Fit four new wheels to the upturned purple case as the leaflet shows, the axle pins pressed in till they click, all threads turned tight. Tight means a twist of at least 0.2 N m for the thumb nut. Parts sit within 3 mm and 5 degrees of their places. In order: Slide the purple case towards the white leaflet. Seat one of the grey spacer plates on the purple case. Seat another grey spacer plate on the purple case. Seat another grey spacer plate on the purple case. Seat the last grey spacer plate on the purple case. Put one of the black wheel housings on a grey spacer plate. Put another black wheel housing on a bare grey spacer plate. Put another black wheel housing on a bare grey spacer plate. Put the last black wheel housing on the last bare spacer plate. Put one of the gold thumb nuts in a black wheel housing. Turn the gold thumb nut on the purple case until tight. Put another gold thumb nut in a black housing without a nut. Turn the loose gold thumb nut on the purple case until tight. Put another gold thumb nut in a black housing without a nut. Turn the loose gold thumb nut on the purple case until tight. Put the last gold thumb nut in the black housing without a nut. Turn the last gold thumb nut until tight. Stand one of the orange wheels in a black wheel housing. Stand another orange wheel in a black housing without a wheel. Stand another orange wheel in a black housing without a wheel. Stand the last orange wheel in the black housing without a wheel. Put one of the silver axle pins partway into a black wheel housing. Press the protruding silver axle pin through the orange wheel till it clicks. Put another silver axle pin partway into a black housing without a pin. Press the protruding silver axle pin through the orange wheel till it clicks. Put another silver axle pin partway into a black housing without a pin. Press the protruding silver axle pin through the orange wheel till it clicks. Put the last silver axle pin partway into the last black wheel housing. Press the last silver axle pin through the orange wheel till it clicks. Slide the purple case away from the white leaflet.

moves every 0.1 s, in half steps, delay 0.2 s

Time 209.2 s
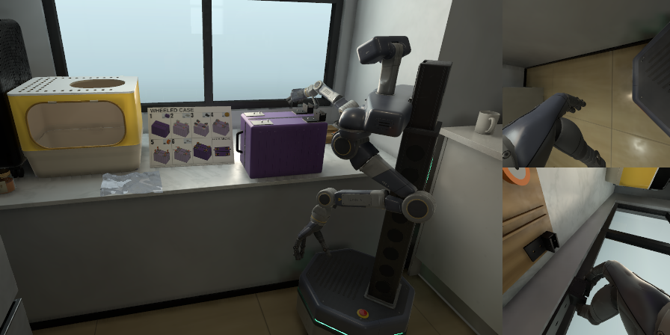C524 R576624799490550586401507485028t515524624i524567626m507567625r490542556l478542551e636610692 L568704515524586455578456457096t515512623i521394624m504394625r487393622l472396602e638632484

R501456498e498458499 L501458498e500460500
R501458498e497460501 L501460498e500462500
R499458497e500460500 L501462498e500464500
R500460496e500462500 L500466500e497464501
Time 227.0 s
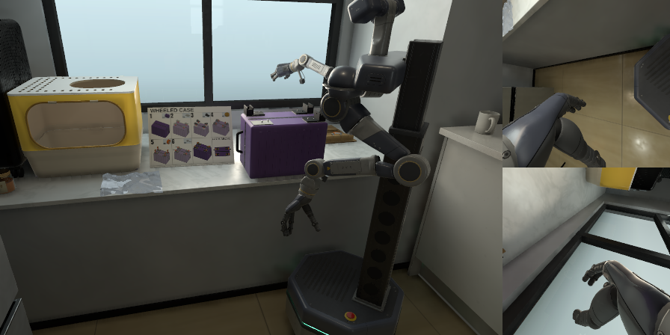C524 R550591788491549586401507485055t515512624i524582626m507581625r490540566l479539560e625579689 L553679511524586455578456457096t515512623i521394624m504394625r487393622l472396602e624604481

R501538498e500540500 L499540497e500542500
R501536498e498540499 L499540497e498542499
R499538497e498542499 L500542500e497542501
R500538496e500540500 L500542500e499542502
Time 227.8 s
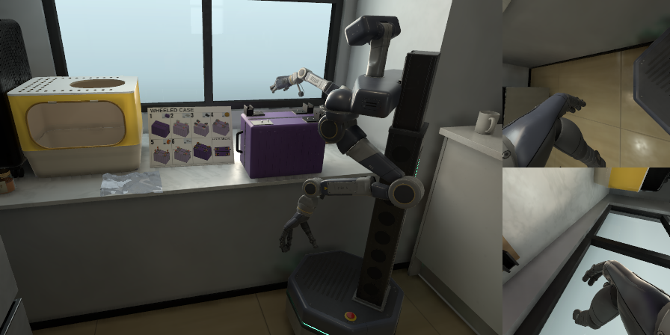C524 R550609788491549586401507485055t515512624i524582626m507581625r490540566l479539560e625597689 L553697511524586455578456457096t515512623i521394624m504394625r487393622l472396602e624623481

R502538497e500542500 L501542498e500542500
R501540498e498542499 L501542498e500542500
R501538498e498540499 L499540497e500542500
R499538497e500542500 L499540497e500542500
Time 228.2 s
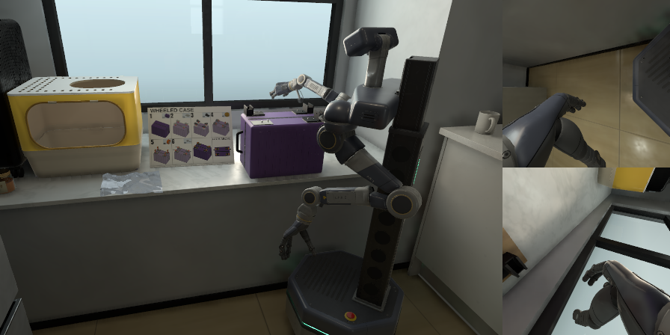C524 R550618788491550586401507485055t515512624i524582626m507581625r490540566l479539560e625606689 L553706511524586455578456457096t515512623i521394624m504394625r487393622l472396602e624632481

R501538498e500542500 L500542500e500542500
R501540498e500542500 L501542498e500542500
R500538496e500542500 L501540498e500542500
R502540497e500542500 L501542498e500542500
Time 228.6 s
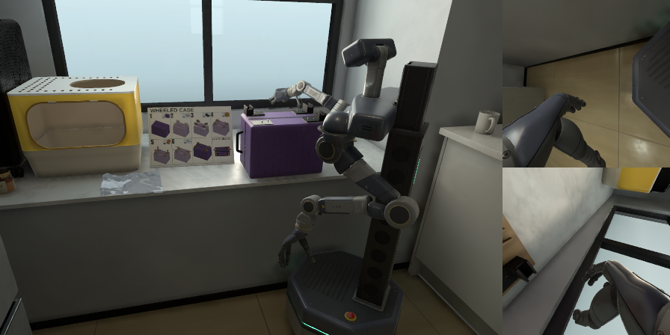C524 R550627788491549586401507485055t515512624i524582626m507581625r490540566l479539560e625615689 L553715511524586455578456457096t515512623i521394624m504394625r487393622l472396602e624641481

R501538498e498540499 L501540498e500542500
R501540498e498542499 L500542500e498544499
R499538497e498542499 L500542500e498544499
R499540497e500542500 L501544498e500544500
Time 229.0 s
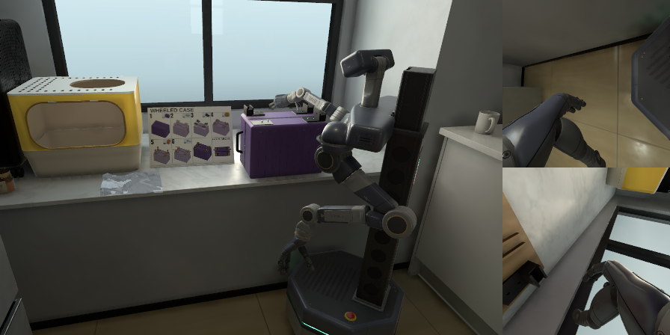C524 R550636788491549586401507485055t515512624i524582626m507581625r490540566l479539560e625624689 L554724511524586455578456457096t515512623i521394624m504394625r487393622l472396602e624650481

R501540498e500542500 L499542497e500544500
R501536498e500542500 L499538497e500542500
R501528498e497536501 L500532500e501540498
R499520497e497528501 L501524498e501532498
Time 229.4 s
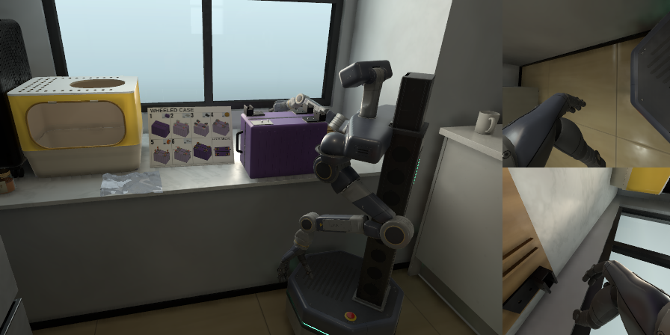C524 R550647788491549586401507485055t515512624i524582626m507581625r490540566l479539560e625633689 L553735511524586455578456457096t515512623i521394624m504394625r487393622l472396602e624659481

R500514496e500518500 L501516498e500520500
R502508497 L501510498
hold
R501500498
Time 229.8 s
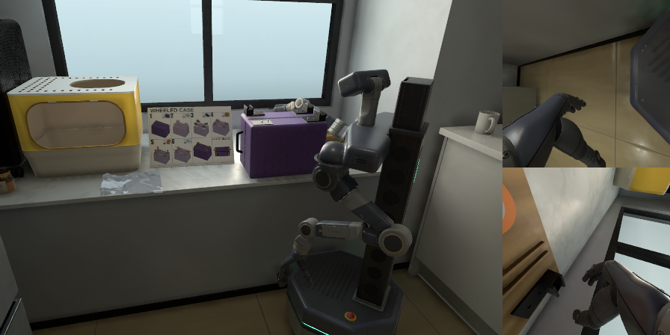C524 R550650788491549586401507485055t515512624i524582626m507581625r490540566l479539560e625637689 L553738511524586455578456457096t515512623i521394624m504394625r487393622l472396602e624664481

L500502500
hold
hold
R499510497
R499524497
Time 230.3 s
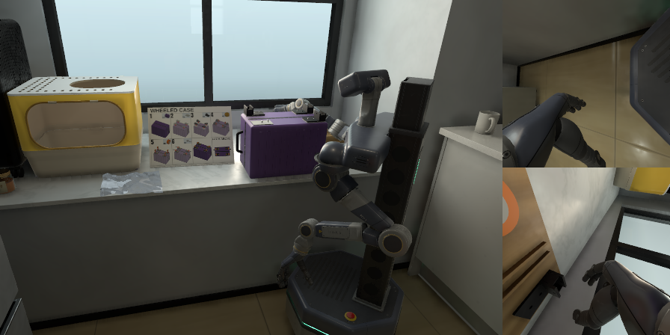C524 R550650788491549586401507485055t515512624i524582626m507581625r490540566l479539560e625637689 L553738511524586455578456457096t515512623i521394624m504394625r487393622l472396602e624664481

R498536499
R497542501
R497544505
R498538511
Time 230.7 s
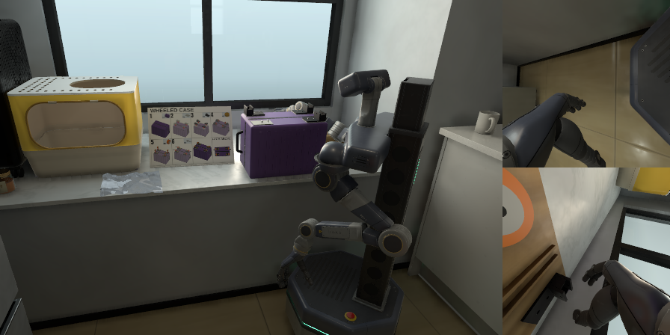C524 R550659788491550586401507485055t515512624i524582626m507581625r490540566l479539560e624641689 L553738511524586455578456457096t515512623i521394624m504394625r487393622l472396602e624664481

R500530512
R499524509
R499516506
R501510503
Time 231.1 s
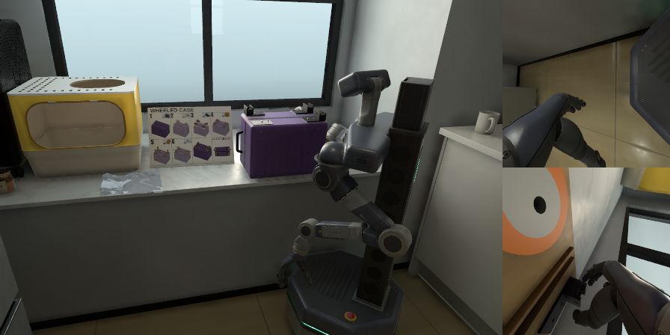C524 R549665791491550586401507485055t515512624i524582626m507581625r490540566l479539560e620643688 L553738511524586455578456457096t515512623i521394624m504394625r487393622l472396602e624664481

R500504500
hold
hold
hold
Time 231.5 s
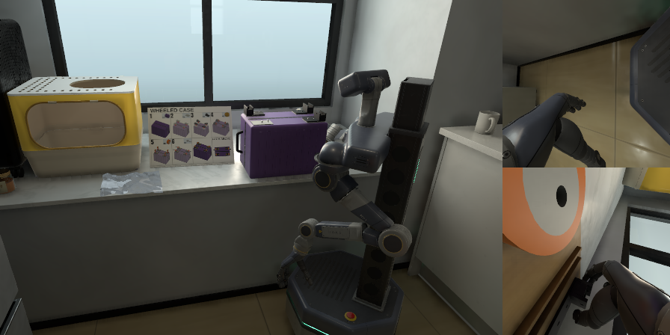C524 R549667791491549586401507485055t515512624i524582626m507581625r490540566l479539560e619644687 L553738511524586455578456457096t515512623i521394624m504394625r487393622l472396602e624664481

hold
hold
R501496498
R499494497
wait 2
R499498497
hold
Rt500504500i500496500m500496500
Rt500505500i500495500m500495500
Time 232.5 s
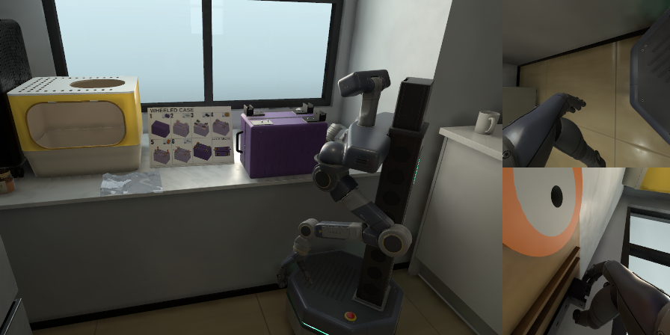C524 R549667791491549586401507485054t515512624i524582626m507581625r490540566l479539560e619643688 L553738511524586455578456457096t515512623i521394624m504394625r487393622l472396602e624664481

R504498498t500505500i500495500m500495500
Rt500504500i500494500m500495500
Rt500504500i500494500m500495500
Rt500504500i500494500m500495500
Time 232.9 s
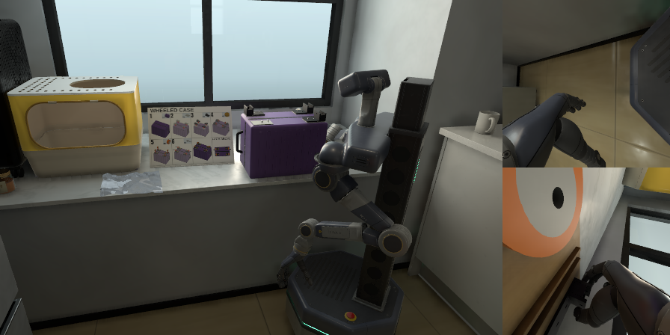C524 R549667791491549586401507485043t515517625i524576626m507575625r490540566l479539560e619644688 L553738511524586455578456457096t515512623i521394624m504394625r487393622l472396602e624664481

Rt500504500i500494500m500495500
Rt500504500i500494500m500495500
Rt500505500i500493500m500495500
Rt500500499i500499499m500498500
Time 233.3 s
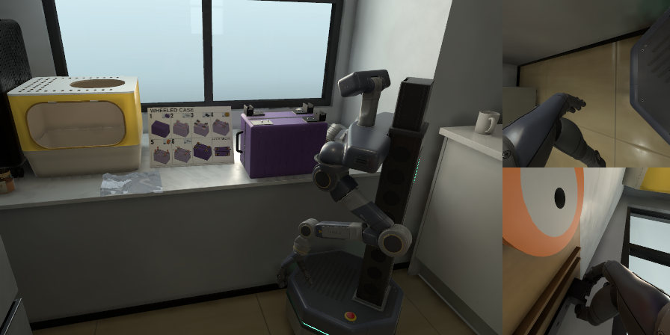C524 R549667791491549586401507485033t515521625i524568626m507569625r490540566l479539560e619644688 L553738511524586455578456457096t515512623i521394624m504394625r487393622l472396602e624664481

Rt501512498i499494498m500496499r500500499l500500499
Rt502523494i498489496m499492496r500500497l501500497
R501494498t503531491i498485496m499488495
R501490498t502529491r500500497l501501497
R501482498i498484495m500487495r500500497l501501497
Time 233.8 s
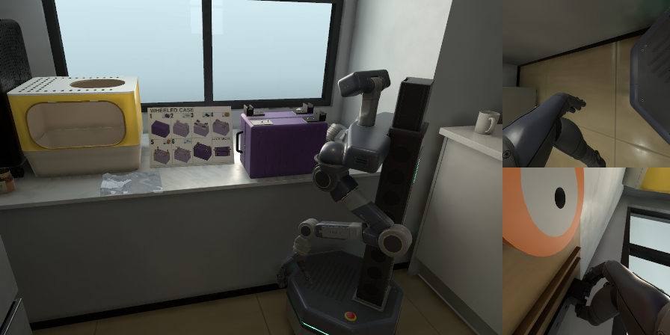C524 R549667791491550586401507485029t515523624i524567625m506567625r490540563l479539557e619644688 L553738511524586455578456457096t515512623i521394624m504394625r487393622l472396602e624664481

R499472497t502524493i498485496m500489496
R499464497t501519495i499487497m500491497r500500497l500500498
R501464498t501521494i499487496l500500498
R501470498t502524493i498485496m499489496r500501497l500500498
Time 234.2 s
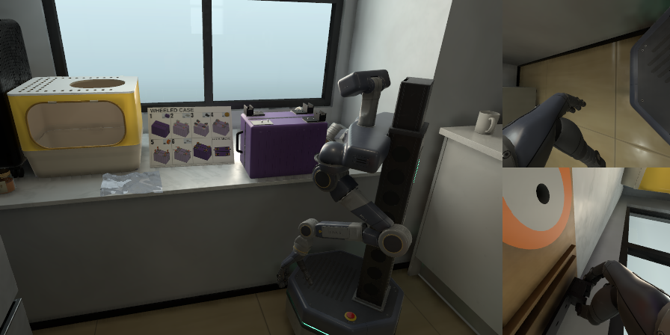C524 R549663791491549586401507485029t515524624i524567626m507567625r490540561l479540555e619641688 L553738511524586455578456457096t515512623i521394624m504394625r487393622l472396602e624664481

R501482498t502527492i498484495m499488495l500501498
Rt502528491m499487495r500501498
Ri498483495r500501499l500501499
Rr500501499l500501499
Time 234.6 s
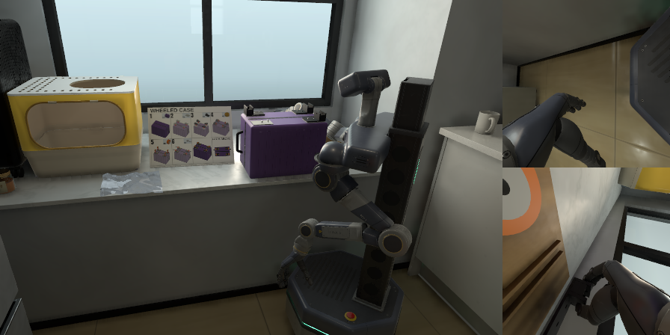C524 R549658791491550586401507485028t515524624i524567626m507567625r490541558l479540552e619639688 L553738511524586455578456457096t515512623i521394624m504394625r487393622l472396602e624664481

hold
R500492496 L501496498
R500486496t503528491r499501499e503488502 L501490498e500492500
R501480498e502478501 L499484497e498484499
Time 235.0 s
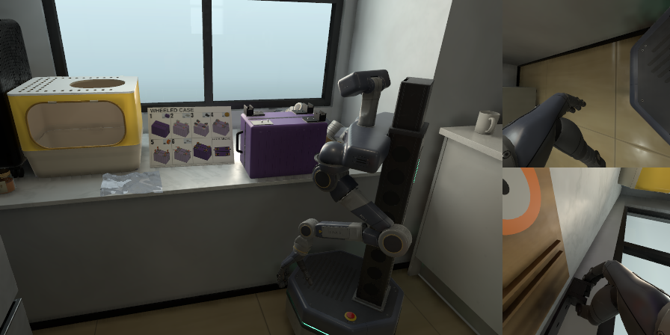C524 R549658791491550586401507485028t515524624i525567626m507567625r490542556l478541551e620639688 L553738511524586455578456457096t515512623i521394624m504394625r487393622l472396602e624664481

R501472498e498474499 L499478497e497476501
R501468498e498470499 L500472500e499472502
R499462497e500464500 L500466500e500466500
R501456498e500460500 L501458498e500462500
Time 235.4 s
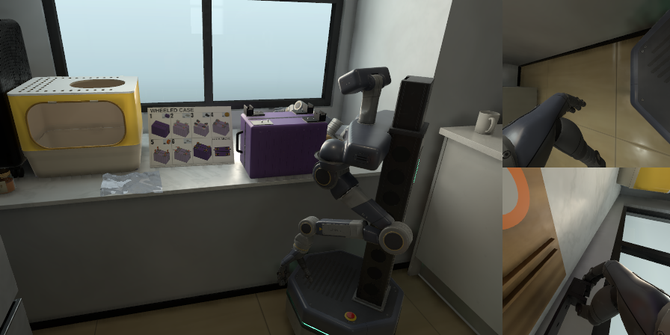C524 R549653791491549586401507485028t515524624i525567626m507567625r490542556l478541551e620634689 L553733511524586455578456457096t515512623i521394624m504394625r487393622l472396602e624659481

R501448498e499456502 L501452498e501458498
R502450497e499456502 L501454498e500460500
R500454496e498458499 L501456498e500460500
R501456498e498458499 L501458498e500460500
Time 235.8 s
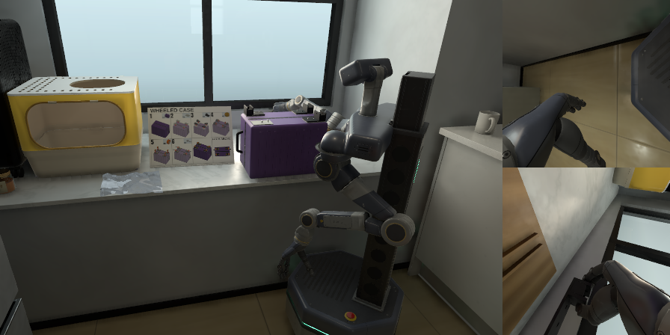C524 R549644791491549586401507485028t515524624i525567626m507567625r490542556l478541551e620625689 L553724511524586455579456457096t515512623i521394624m504394625r487393622l472396602e624650480

R499456497e498458499 L501460498e498462499
R499458497e498462499 L500464500e497464501
R501460498e498462499 L500462500e499462502
R501458498e500460500 L501460498e500460500
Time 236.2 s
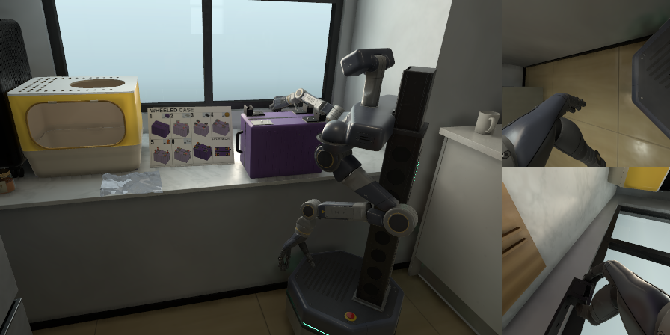C524 R549635791491550586401507485028t515524624i525567626m507567625r490542556l478541551e620616689 L553715511524586455578456457096t515512623i521394624m504394625r487393622l472396602e624641480

R500458496e500462500 L501460498e500462500
R500458496e500462500 L499462497e500462500
R501456498e498458499 L499460497e499460502
R501456498e498458499 L501460498e498460499
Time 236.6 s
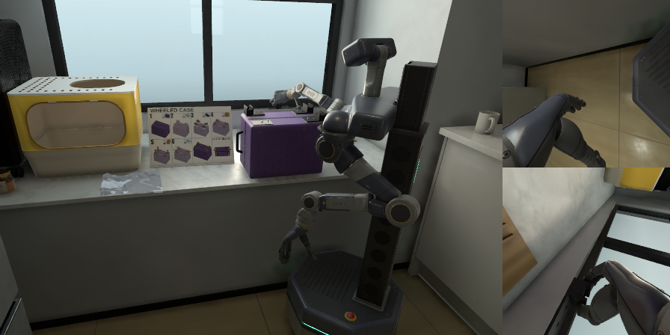C524 R549627791491549586401507485028t515524624i525567626m507567625r490542556l478541551e620607689 L553707512524586455578456457096t515512623i521394624m504394625r487393622l472396602e624632480

R500458496t504528491i497483494r500501500e500460500 L501462498e498462499
R502460497e500462500 L501462498e500462500
R501458498e498460499 L501462498e499462502
R499458497e498460499 L501462498e499462502
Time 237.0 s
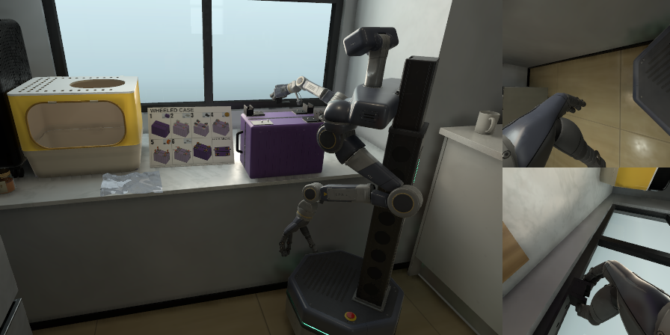C524 R549618791491550586401507485028t515524624i524567626m507567625r490543556l478542551e620598689 L553698511524586455578456457096t515512623i521394624m504394625r487393622l472396602e624624480

R499458497e498460499 L501462498e499462502
R502458497e500460500 L499462497e498462499
R502454497e500458500 L499458497e498460499
R502454497e498458499 L500458500e500460500
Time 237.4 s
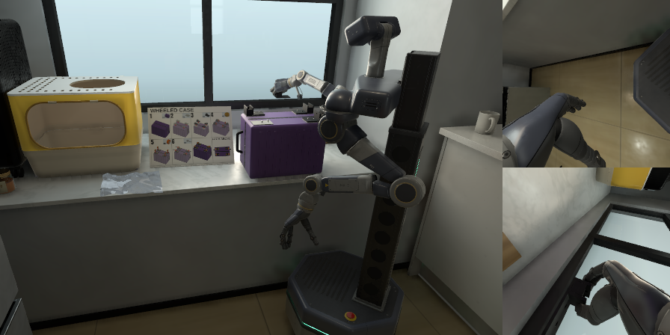C524 R549609791491550586401507485028t516523624i524567626m507566625r490543556l478542551e620590689 L554690511524586455578456457096t515512623i521394624m504394625r487393622l472396602e624615480

R499452497e498456499 L501456498e500458500
R499456497e498458499 L501458498e500460500
R499458497e498460499 L501460498e500462500
R502460497e500462500 L501464498e499464502
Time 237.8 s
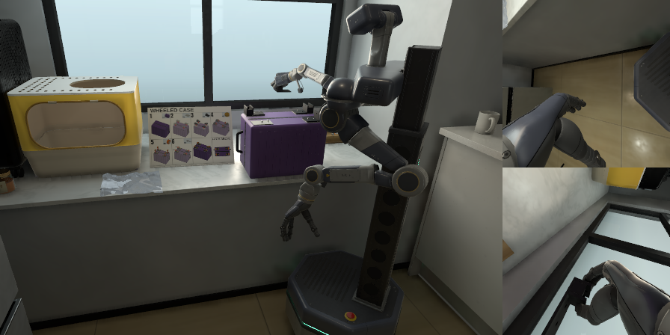C524 R549600791491549586401507485028t516523624i524567626m507566625r490543556l478542551e620580689 L553680511524586455579456457096t515512623i521394624m504394625r487393622l472396602e624606480

R502460497e500462500 L501464498e499462502
R502458497e498460499 L501460498e498460499
R500456496e498458499 L499458497e498460499
R500454496e498458499 L499458497e500460500
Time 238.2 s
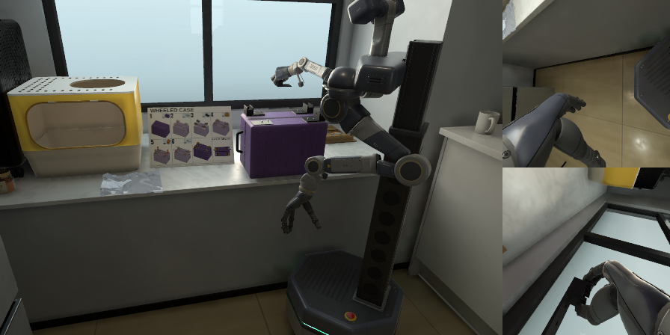C524 R549592791491550586401507485028t516523624i524567626m507566625r490543556l478542551e620572689 L554672512524586455578456457096t515512623i521394624m504394625r487393622l472396602e624597480

R501452498e498456499 L501458498e500460500
R501456498e497458501 L501460498e500462500
R500458496e498462499 L501462498e500462500
R500458496e500462500 L501462498e499460502
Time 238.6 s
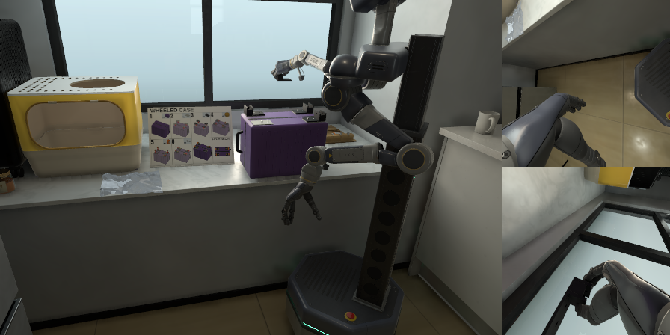C524 R549582792491549586401507485028t516523624i524567626m507566625r490543556l478542551e620563689 L553662512524586455578456457096t515512623i521394624m504394625r487393622l472396602e624588480

R502456497e500458500 L501460498e500460500
R502456497e500458500 L499458497e500460500
R500454496t502528491e498456499 L499458497e498460499
R499456497e498456499 L501460498e498458499
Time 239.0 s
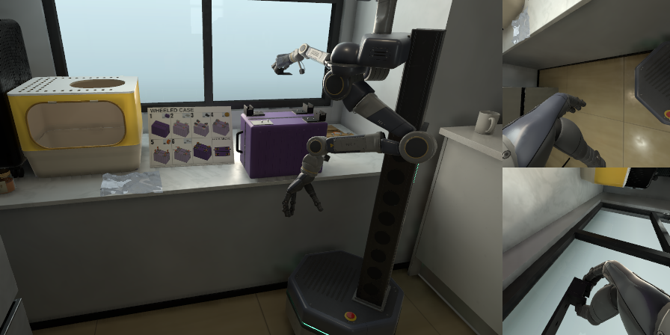C524 R549574791491550586401507485028t516523624i524567626m507566625r490543556l478542551e620554689 L553654512524586455578456457096t515512623i521394624m504394625r487393622l472396602e624579480

R499460497e498460499 L502464497e499460502
R502466497e498464499 L502470497e499464502
R502474497e498474499 L499476497e499472502
R502480497e498482499 L499484497e497484501
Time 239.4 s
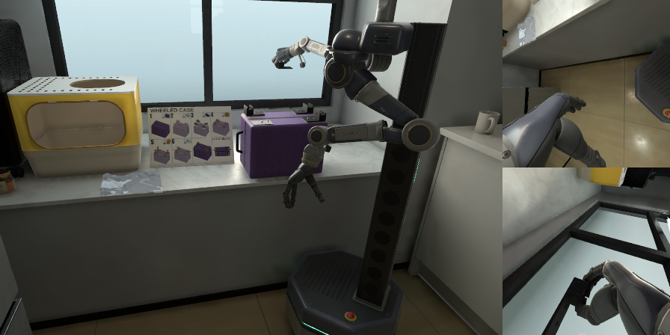C524 R549564791491550586401507485028t516523624i524567626m507566625r490543556l478542551e620545689 L554645511524586455578456457096t515512623i521394624m504394625r487393622l472396602e624570480

R500488496e498490499 L501490498e500492500
hold
hold
hold
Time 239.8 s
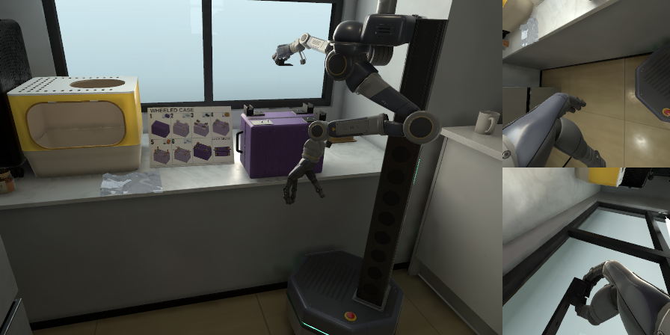C524 R549562791491550586401507485028t516523624i524567626m507566625r490543556l478542551e620543688 L553642512524586455578456457096t515512623i521394624m504394625r487393622l472396602e624568481

hold
R498494487
R495492474
R491492453
R487492432
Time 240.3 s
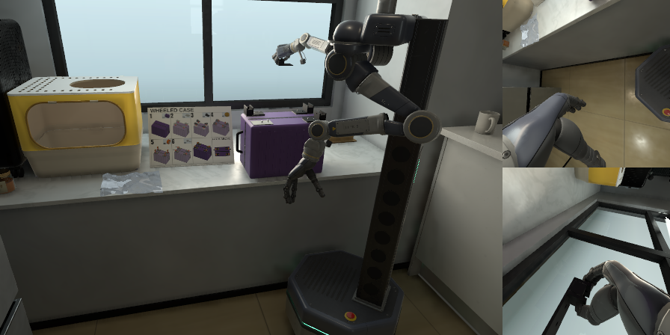C524 R549562790491549586401507485028t516523624i524567626m507566625r490543556l478542551e622545689 L553642512524586455578456457096t515512623i521394624m504394625r487393622l472396602e624568481

R482494408e560524496
R477496393
R475498385
R474498383497498501500t501528491 L499500497
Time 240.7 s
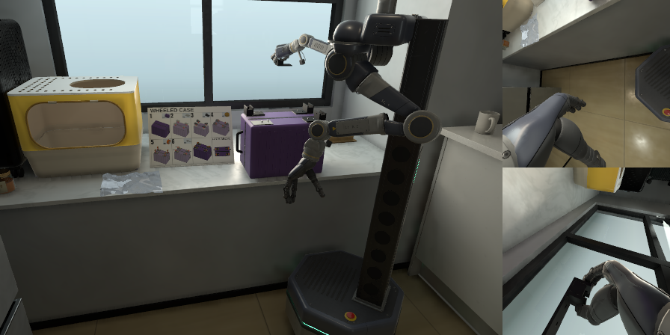C524 R545561774491549587401507485028t516523624i524567626m507566625r490543556l478542551e635550688 L554642512524586455578456457096t515512623i521394624m504394625r487393622l472396602e624568481

R472498379
R473500377e505524491
R471502376e498522492
R471502376e488522493
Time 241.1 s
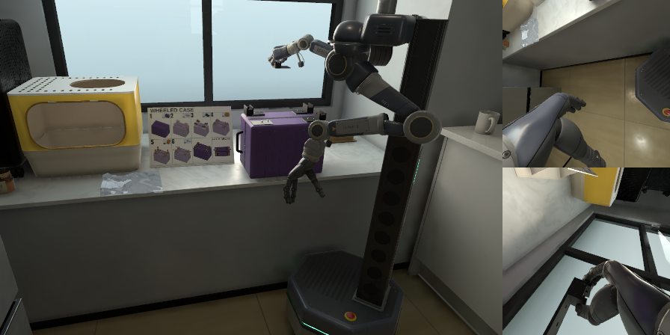C524 R539562749490550586401506484028t515523624i524566626m507567625r490543556l478542551e639557685 L553642511524586455578456457096t515512623i521394624m504394625r487393622l472396602e624568481

R470504373
R472506374
R472506374
R474508375e452512495
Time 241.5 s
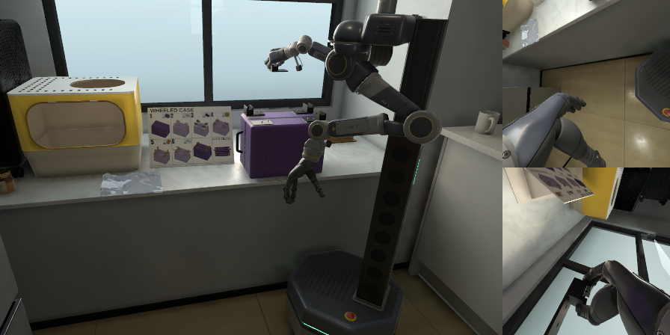C524 R533563722489550586401506484028t514523624i524566626m507567625r490543556l478542551e634562683 L553642511524586455578456457096t515512623i521394624m504394625r487393622l472396602e624568481

R473510377e445508495
R474510378e435508492
R474512378498500499500e427508487
R473514377e418506482
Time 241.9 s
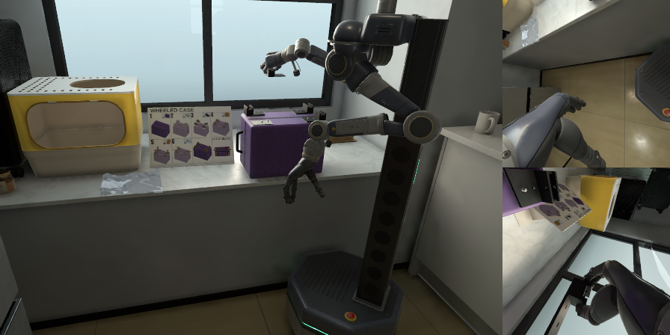C524 R527565695489550586401506484028t514523624i524566626m507567625r490543556l478542551e622565682 L553642511524586455578456457096t515512623i521394624m504394625r487393622l472396602e624568481

R473516380e415506475
R475518381500498500500e414506465
R476520384e415504459
R475524385e416504450
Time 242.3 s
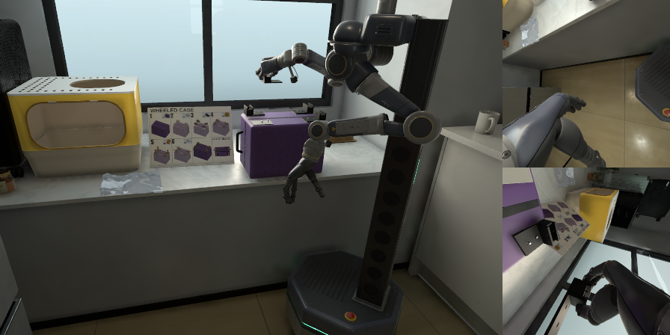C524 R521569669489551586401506484028t514523624i524566626m507567625r490543556l478542551e604566676 L553642511524586455578456457096t515512623i521394624m504394625r487393622l472396602e624568481

R477530386e418506442
R477536386e423508434
R476544391e434512431
R478554399t503528491e448516430
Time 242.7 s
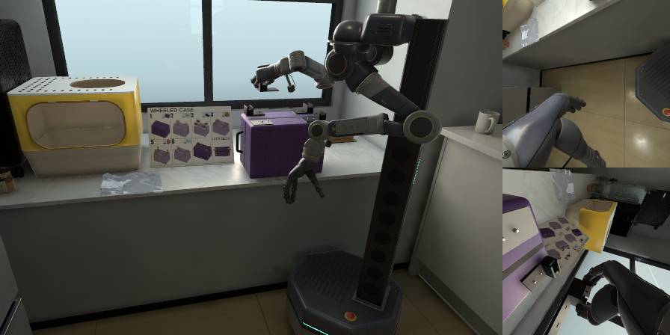C524 R515575644489551586402506483028t514523624i524566626m507567625r490543556l478542551e586567664 L553642511524586455578456457096t515512623i521394624m504394625r487393622l472396602e624568481

R484566421e469522442
R490570443e488526458
R497560470e500524477
R502544489e508518491
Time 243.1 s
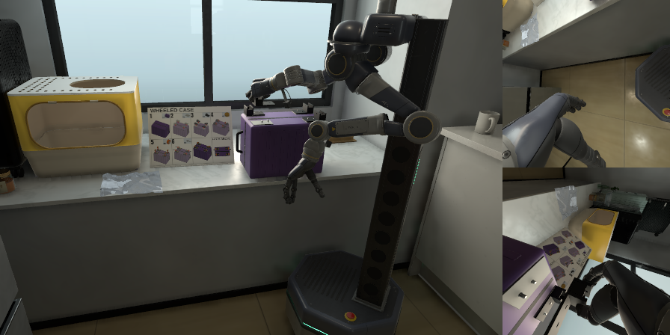C524 R511588624489550586402507484028t515523624i524566626m507567625r490543556l478542551e579572651 L553643511524586455578456457096t515512623i521394624m504394625r487393622l472396602e624568481

R503528499t503525492i498485495m499490496e508510498
R502514501497500501500t503520495i498488497m500492497
hold
R503500499
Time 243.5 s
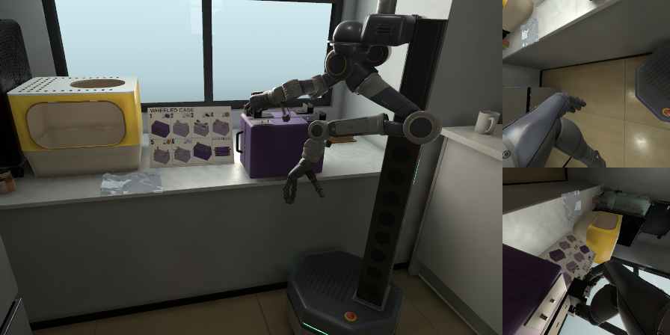C524 R510597621489551586402506483028t515523624i524566626m506567625r490543556l478542551e580574649 L553642511524586455578456457096t515512623i521394624m504394625r487393622l472396602e624568481

Rt501520495i498487496
hold
hold
hold
